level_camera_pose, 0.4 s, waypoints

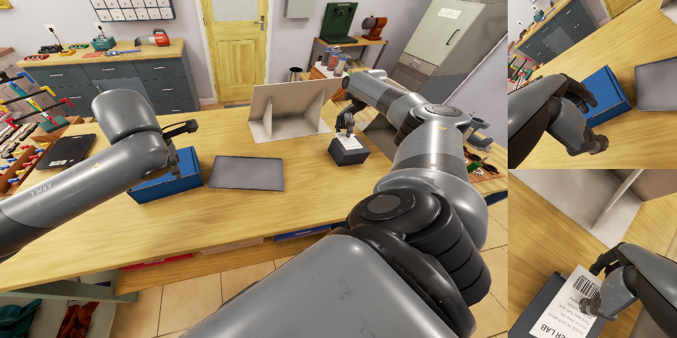R 409 483 612, 10 84 -53, -15 54 83, 17, tips 17 24 123, 26 70 125, 6 44 75, -13 40 67. L -221 357 309, 5 99 -9, 48 -10 -87, 49, tips 17 -14 124, 27 -80 125, 6 -80 124, -16 -80 121. Base. Head -30 50. Camera 564, 0 77 64, 100 0 0
R602621403510584447485554583017t500500500i500500500m500500500r500500500 L445589327505599491548490413049t500500500i500500500m500500500r500500500 B500500500 E500500

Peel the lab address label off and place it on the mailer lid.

R602620403511584447485554583008t500506500i500495500m500501500 L445589327505599491548489413049t500501500r500499500 B501500500 E502500
